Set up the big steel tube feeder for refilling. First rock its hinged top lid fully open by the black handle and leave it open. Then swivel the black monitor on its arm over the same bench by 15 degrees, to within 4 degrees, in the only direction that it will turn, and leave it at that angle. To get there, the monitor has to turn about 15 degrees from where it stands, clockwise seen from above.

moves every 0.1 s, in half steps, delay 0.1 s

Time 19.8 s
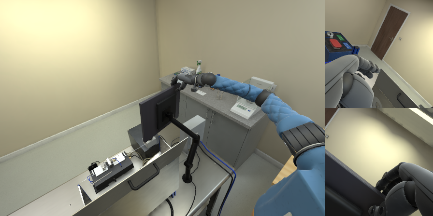C537 R517610450458582538443443559023t517530624i526569625m506569625r485572622e626607404 L503573252490549587599494515096t517513622i529394624m506393625r482393621e525602157

R524496488500518500500t501512496i499491498m500494498r500496499e498506499
R524496488500518500500t503525490i499483494m500490496r500494498e502496501
R522496488500516500500t504535484i498478492m500487495r501493498
R520494489500514500500
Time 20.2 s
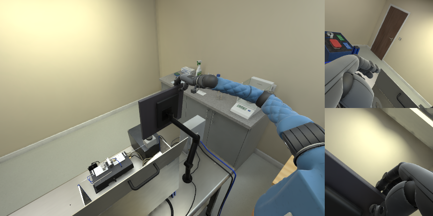C537 R521610448463582543451444566018t517533622i525566624m506568625r485571621e627608403 L503573252490549587599494515096t517513622i529394624m506393625r482393621e525602157

R515494490502512501500
R513494491501510502500t505532485
hold
hold
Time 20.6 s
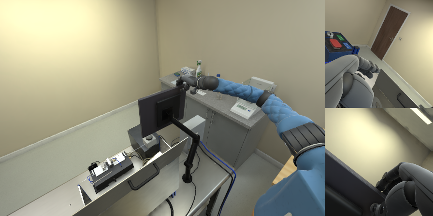C537 R524610447466583545456444570017t517534622i525566624m506567625r485571621e627608403 L503573252490549587599494515096t517513622i529394624m506393625r482393621e525602157

hold
R505492497t503519494i499488497m500493498r500497499
R505490497t500502500i500499500m500499500r500499500
R506490495t500499500i500501500m500501500r500501500
R506488495t500499500i500501500m500502500r500502500
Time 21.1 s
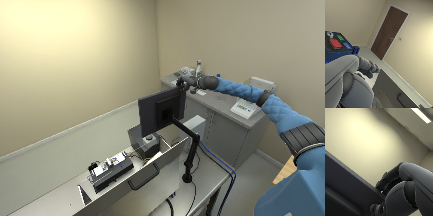C537 R524610447466583545456444570020t517532623i525568625m506568625r485571621e627608404 L503573252490549587599494515096t517513622i529394624m506393625r482393621e525602157

R506482495t500499499i500502499m500502499r500502500
R506474495t500499499i500502499m500502499r500503500
R504462495t500489500i501508500m500508500r499507500
R504450493t500484501i501513500m500513500r499512500
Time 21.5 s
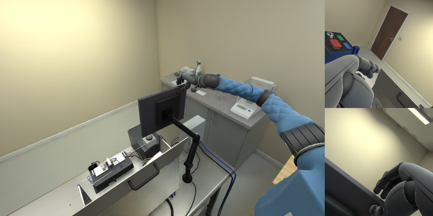C537 R524605447466582546457443570027t517528622i526571624m506572624r485575621e626606404 L503573252490549587599494515096t517513622i529394624m506393625r482393621e525602157

R508438488t500481501i501516501m500515500r499515500
R514428479i501509501m500509500r499509500
R526432468t500492500i500503500m500503500r500503500
R533442458r500498500
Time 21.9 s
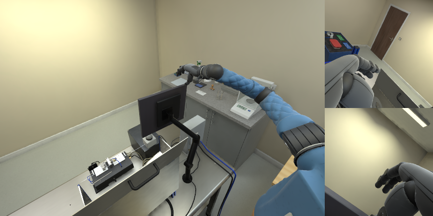C537 R527591443466582546457443570059t516510623i527585625m506586625r484588621e624603405 L503573252490549587599494515096t517513622i529394624m506393625r482393621e525602158

R530458461r500497500
R521474471
R511488482
hold
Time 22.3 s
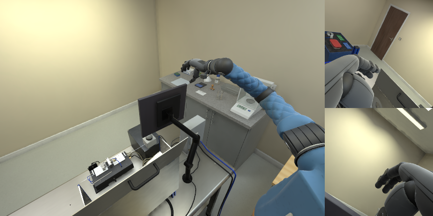C537 R532585437466582546457443570060t516509623i527584625m506585625r484586621e624603404 L503573252490549587599494515096t517513622i529394624m506393625r482393621e525602158

R502496499
hold
hold
hold
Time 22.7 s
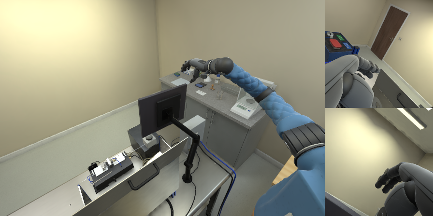C537 R532585437466582546457443570060t516509623i527584625m506585625r484586621e624603404 L503573252490549587599494515096t517513622i529394624m506393625r482393621e525602158

hold
hold
hold
hold
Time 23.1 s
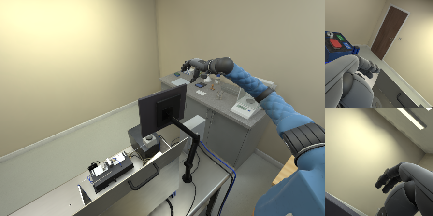C537 R532585437466582546457443570060t516509623i527584625m506585625r484586621e624603404 L503573252490549587599494515096t517513622i529394624m506393625r482393621e525602158

hold
hold
hold
hold
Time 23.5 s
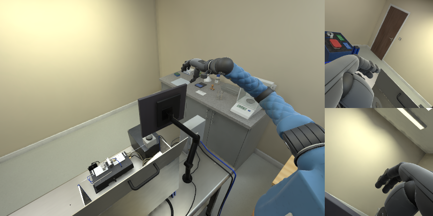C537 R532585437466582546457443570060t516509623i527584625m506585625r484586621e624603404 L503573252490549587599494515096t517513622i529394624m506393625r482393621e525602158

done
